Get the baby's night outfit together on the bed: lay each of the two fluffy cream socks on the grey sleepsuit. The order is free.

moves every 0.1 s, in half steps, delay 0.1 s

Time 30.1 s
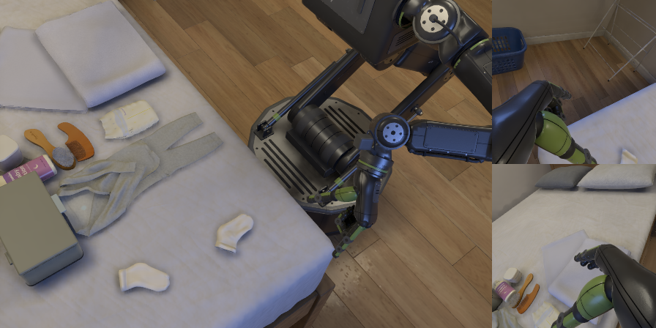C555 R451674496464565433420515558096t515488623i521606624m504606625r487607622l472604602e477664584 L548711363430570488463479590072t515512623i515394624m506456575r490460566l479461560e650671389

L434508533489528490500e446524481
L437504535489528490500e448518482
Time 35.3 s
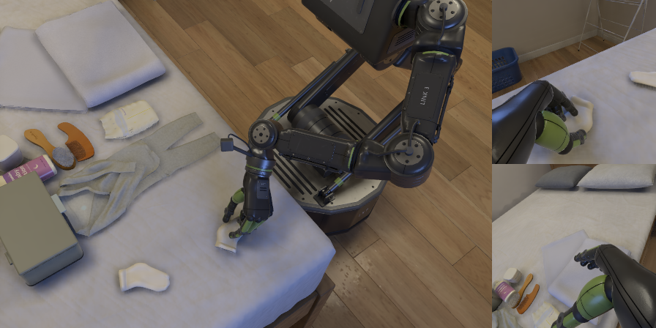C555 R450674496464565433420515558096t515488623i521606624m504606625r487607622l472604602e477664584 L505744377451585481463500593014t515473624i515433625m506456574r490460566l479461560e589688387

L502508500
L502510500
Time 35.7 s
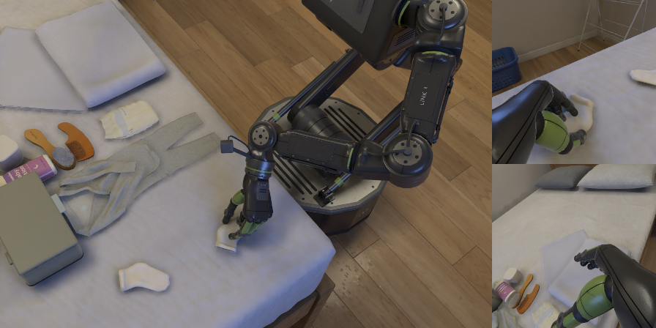C555 R450674496464565433420515558096t515488623i521606624m504606625r487607622l472604602e477664584 L505745377451585480463500593013t515473624i516434625m506456574r490460566l479461560e589689387

hold
hold
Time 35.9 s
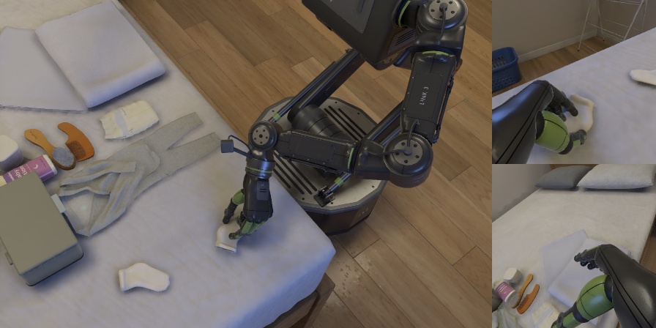C555 R450674496464565433420515558096t515488623i521606624m504606625r487607622l472604602e477664584 L505745377451585480463500593013t515473624i516433625m506456574r490460566l479461560e589689387

Li499499500
hold
Li499499501
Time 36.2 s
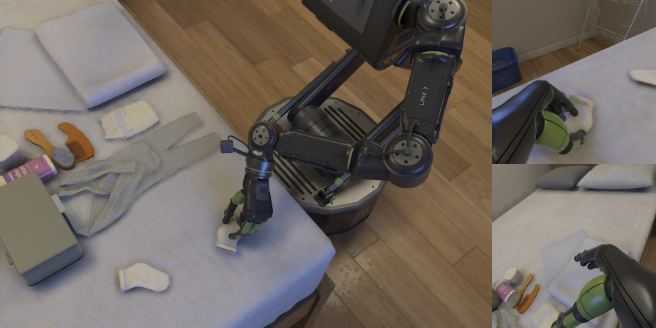C555 R450674496464565433420515558096t515488623i521606624m504606625r487607622l472604602e477664584 L505745377451585480463500593013t515473624i515434625m506456574r490460566l479461560e589689387

Lt500495500i500503501
Li500504500
Lt500495500i500507500
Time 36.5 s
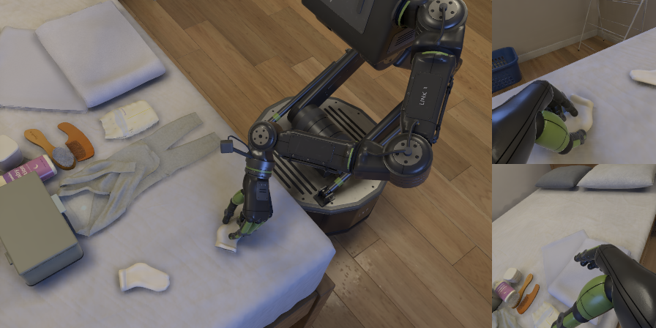C555 R450674496464565433420515558096t515488623i521606624m504606625r487607622l472604602e477664584 L505745377451585480463500593012t515472624i515434626m506456574r490460566l479461560e589689387

Lt500495500i501507500
L500500502i501507500
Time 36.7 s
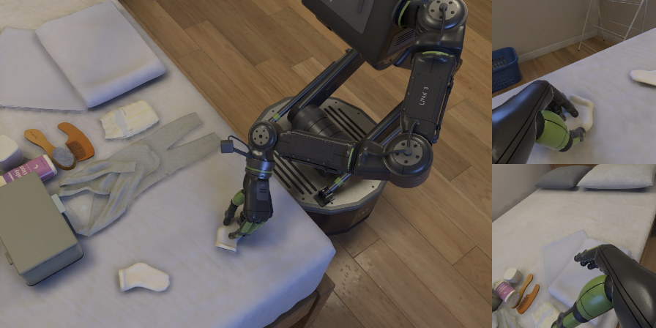C555 R450674496464565433420515558096t515488623i521606624m504606625r487607622l472604602e477664584 L505745377451585480463500593008t515469624i515436626m506456574r490460566l479461560e589689387

Lt500495500i501509499
Lt500495500i501509499
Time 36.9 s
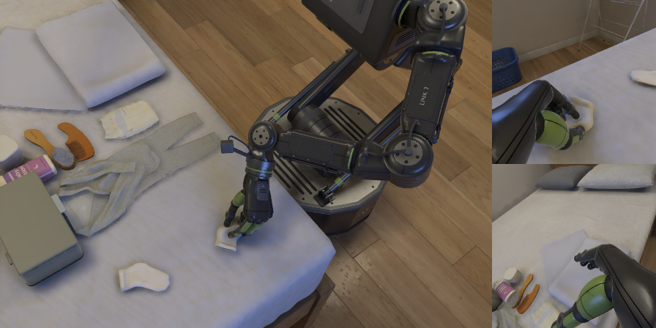C555 R450674496464565433420515558096t515488623i521606624m504606625r487607622l472604602e477664584 L505745377451585480463500593003t515466625i516440627m506456574r490460566l479461560e589688387

Lt500495500i501508499
Lt500495500i501507499
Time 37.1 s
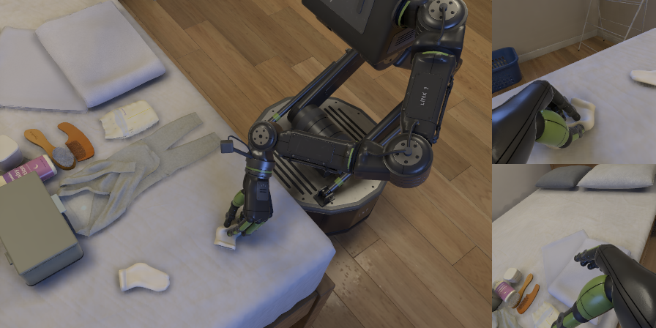C555 R450674496464565433420515558096t515488623i521606624m504606625r487607622l472604602e477664584 L505745377451585480463500593000t515464625i516444626m506456574r490460566l479461560e589689387

Lt500494500i501508498
Lt500492499i500504499
